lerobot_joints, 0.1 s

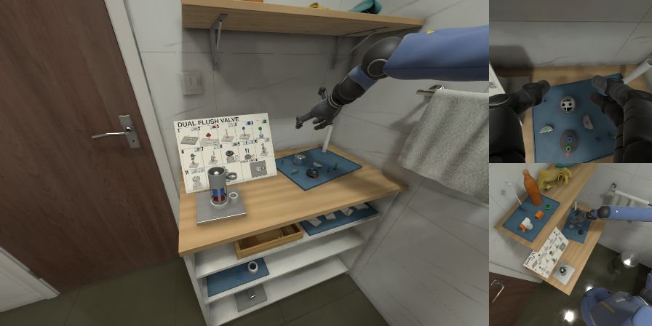R joints 125 36 -110 103 -49 -4 -136, 931 -61 224, 65 33 -69, 46 -89 0, 67, tips 0 -46 177, 15 43 178, -15 44 178. Torso joints 421. Base. Head 16 31. Camera 142 20 461, 83 24 -51, 27 -96 0
{"j1.pos": 125.3, "j2.pos": 36.0, "j3.pos": -110.3, "j4.pos": 103.4, "j5.pos": -49.2, "j6.pos": -3.9, "j7.pos": -136.2, "grip.pos": 44, "thumb_x.pos": 0.0, "thumb_y.pos": -45.5, "thumb_z.pos": 176.7, "index_x.pos": 15.2, "index_y.pos": 43.3, "index_z.pos": 177.6, "middle_x.pos": -15.2, "middle_y.pos": 44.0, "middle_z.pos": 177.8, "t1.pos": 421.0, "forward.pos": 0.0, "left.pos": 0.0, "turn_left.pos": 0.0, "pan.pos": 15.8, "tilt.pos": 30.6}

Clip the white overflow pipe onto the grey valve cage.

{"j1.pos": 124.5, "j2.pos": 35.5, "j3.pos": -111.9, "j4.pos": 99.6, "j5.pos": -49.0, "j6.pos": -6.3, "j7.pos": -135.3, "grip.pos": 44, "thumb_x.pos": 0.0, "thumb_y.pos": -45.5, "thumb_z.pos": 176.8, "index_x.pos": 15.2, "index_y.pos": 43.7, "index_z.pos": 177.6, "middle_x.pos": -15.2, "middle_y.pos": 44.3, "middle_z.pos": 177.8, "t1.pos": 420.5, "forward.pos": 0.1, "left.pos": -0.1, "turn_left.pos": 0.0, "pan.pos": 15.8, "tilt.pos": 30.6}
